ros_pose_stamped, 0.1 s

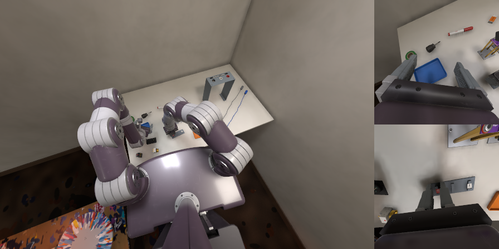R 394 10 22, -3 -1 -100, 22 -98 0, 20. L 455 186 158, 79 -6 -61, -33 -88 -33, 94. Camera 4 -14 942, 43 -11 -90, -24 -97 0
right_pose: {position: {x: 0.3944, y: 0.0097, z: 0.0222}, orientation: {x: 0.994, y: 0.112, z: -0.015, w: 0.003}}
right_gripper: {position: 0.0201}
left_pose: {position: {x: 0.4554, y: 0.1859, z: 0.1583}, orientation: {x: -0.868, y: 0.229, z: -0.433, w: 0.078}}
left_gripper: {position: 0.0940}

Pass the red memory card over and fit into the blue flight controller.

right_pose: {position: {x: 0.3941, y: 0.0096, z: 0.0184}, orientation: {x: 0.994, y: 0.112, z: -0.014, w: 0.003}}
left_pose: {position: {x: 0.4552, y: 0.1859, z: 0.1583}, orientation: {x: -0.868, y: 0.229, z: -0.433, w: 0.078}}
